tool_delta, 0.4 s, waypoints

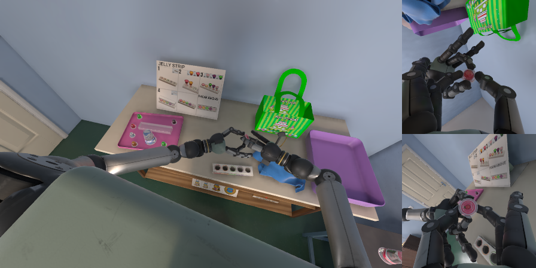R 196 580 376, -76 11 64, 56 62 56, 18, tips 0 -20 144, 23 84 143, 0 16 146, -23 84 143. L 182 580 378, 98 -4 22, -22 -36 91, 21, tips 0 20 145, 23 -79 144, 0 -19 147, -23 -78 145. Base. Head 22 55. Camera 790, 0 82 57, 100 0 0

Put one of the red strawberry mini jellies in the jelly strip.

R502492479496494492485t500507498i500505497m500488496r500505497 L508517426492507465515t500508500i500487493m500492500r500488494 B500500500 E499500
